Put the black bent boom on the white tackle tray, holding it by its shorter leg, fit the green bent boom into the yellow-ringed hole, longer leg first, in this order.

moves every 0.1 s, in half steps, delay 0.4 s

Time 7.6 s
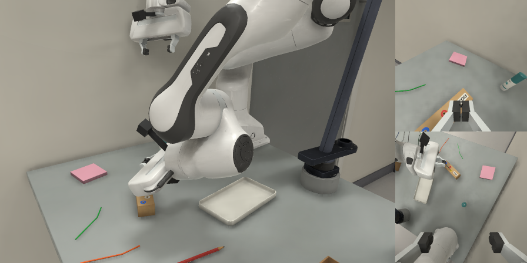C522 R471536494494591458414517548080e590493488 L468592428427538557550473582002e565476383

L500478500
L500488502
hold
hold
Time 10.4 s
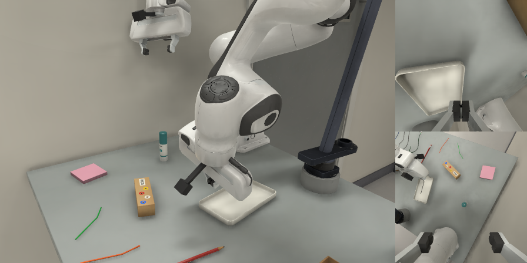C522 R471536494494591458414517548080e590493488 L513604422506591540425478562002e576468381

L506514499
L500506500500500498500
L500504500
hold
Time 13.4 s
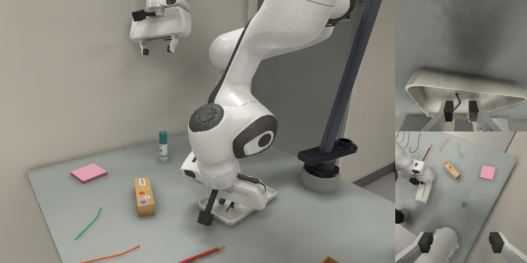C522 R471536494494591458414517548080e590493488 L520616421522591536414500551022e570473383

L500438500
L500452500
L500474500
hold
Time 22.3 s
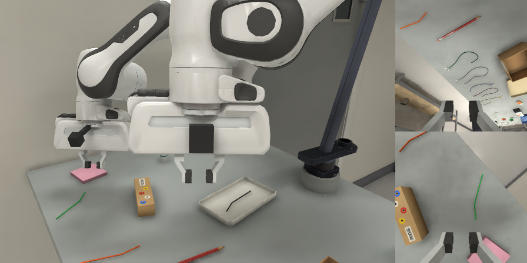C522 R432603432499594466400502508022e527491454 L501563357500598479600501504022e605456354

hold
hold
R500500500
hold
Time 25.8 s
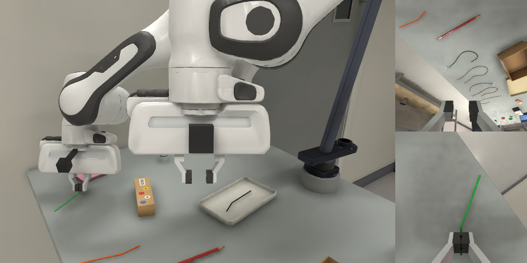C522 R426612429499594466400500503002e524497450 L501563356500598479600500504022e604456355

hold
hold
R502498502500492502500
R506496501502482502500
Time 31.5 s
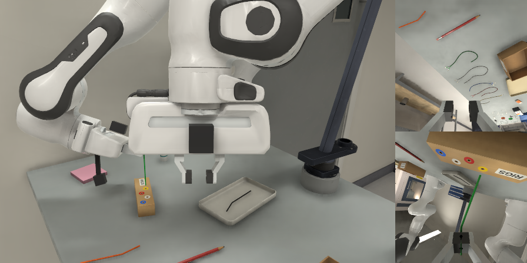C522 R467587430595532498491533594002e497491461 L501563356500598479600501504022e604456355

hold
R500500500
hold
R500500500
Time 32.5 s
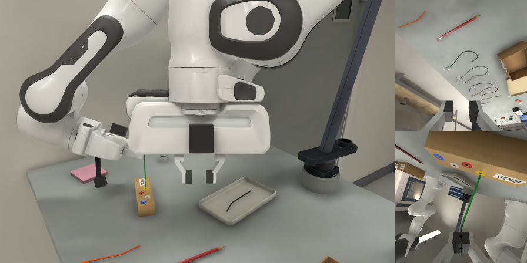C522 R467589430595532498491533594002e497493460 L501563356500598479600501504022e604456355

R500512500
R500510500
R500510500
R500510500
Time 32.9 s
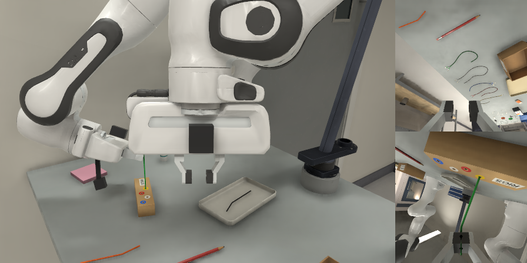C522 R467590430595532498491533594002e497494460 L501563356500598479600501504022e604456355

R500510500
R500510500
R500510500
R500508500
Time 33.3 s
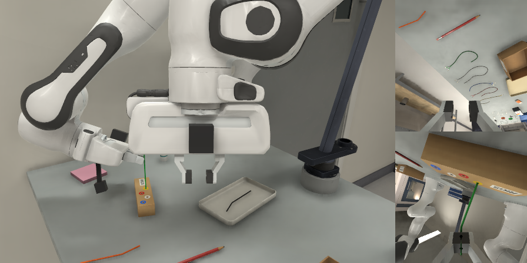C522 R467593430595532498491533594002e496495459 L501563356500598479600501504022e604456355

R500508500
hold
R500500500
hold
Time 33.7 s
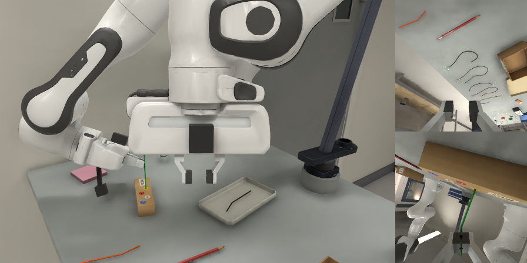C522 R467595430595532498491533594002e496496459 L501563356500598479600501504022e604456355

hold
hold
hold
hold
R500500500500500500529
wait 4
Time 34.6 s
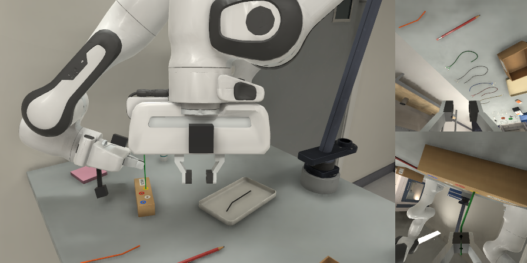C522 R467596430595532498491533594002e496497458 L501563356500598479600501504022e604456355

hold
hold
R496498500
R490496499500500500522
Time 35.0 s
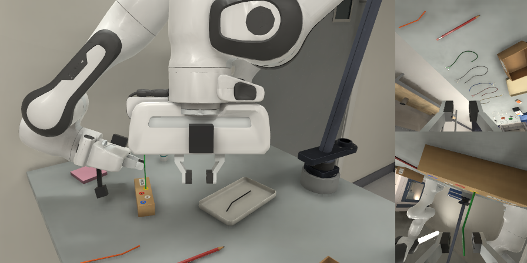C522 R467596430595532498491533594031e496497458 L501563356500598479600501504022e604456355

R478490500
R466482502500500500540
R454468501500500500540
R446456500500500500534
R442450502
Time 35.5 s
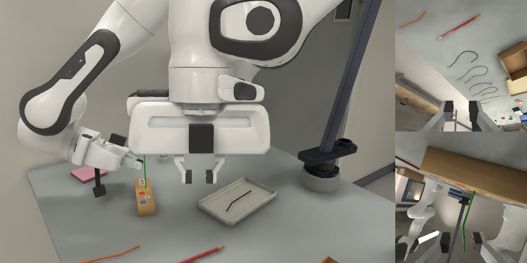C522 R465595430595532498491533594032e495497459 L501563356500598479600500504022e604456355

R446450502
R456458501e484514502
R468468500e492516497
R486484498
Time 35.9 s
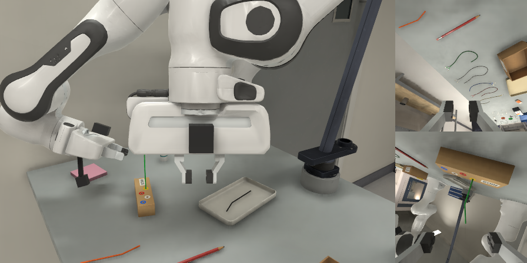C522 R453586431594533498490533594080e490498461 L501563356500598479600501504022e604456355

R496494500
hold
R500500500
hold
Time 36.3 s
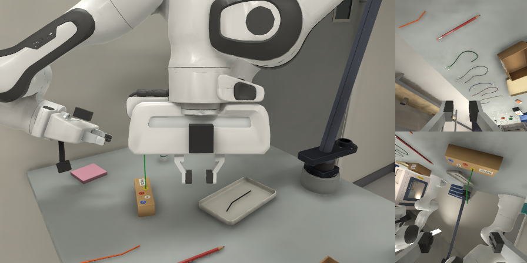C522 R446578431594533498490533594080e487500462 L501563356500598479600501504022e604456355

hold
hold
hold
hold
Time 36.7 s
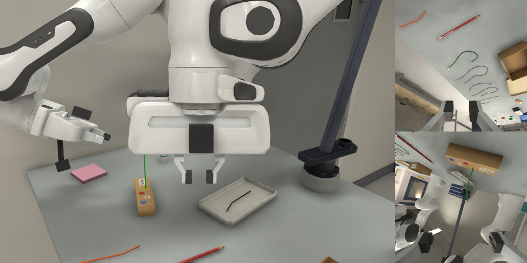C522 R446578431595533498491533594080e487500462 L501563356500598479600501504022e604456355

hold
hold
hold
hold
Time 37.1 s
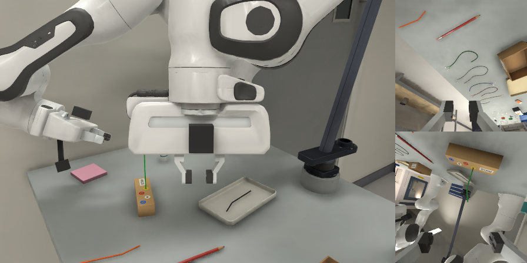C522 R446578431595533498491533594080e487500462 L501563356500598479600501504022e604456355

done
